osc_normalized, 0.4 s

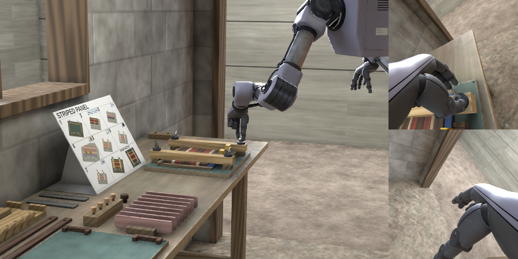R 480 -340 237, 0 0 -100, 100 0 0, 96, tips 15 -12 123, 26 105 124, 5 106 125, -16 106 122, -40 102 103. L 333 348 96, 0 0 -100, -95 32 0, 33, tips 19 -26 124, 23 -74 125, 5 -74 125, -11 -40 66, -27 -37 59. Base. Camera -1737 1396 597, 91 -37 -20, -38 -93 1

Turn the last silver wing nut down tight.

[0.000, 0.000, 0.000, 0.000, 0.000, 0.000, -1.00, 0.000, 0.000, 0.000, 0.000, 0.000, 0.000, 0.000, 0.000, 0.000, 0.000, 0.000, 0.000, 0.000, 0.000, 0.000, 0.085, 0.080, -0.005, 0.005, -0.002, 0.104, 0.16, -0.019, 0.025, 0.005, 0.000, 0.000, 0.000, 0.000, 0.000, 0.000, 0.000, 0.000, 0.000, 0.000, 0.000, 0.000, 0.000, 0.000, 0.000]
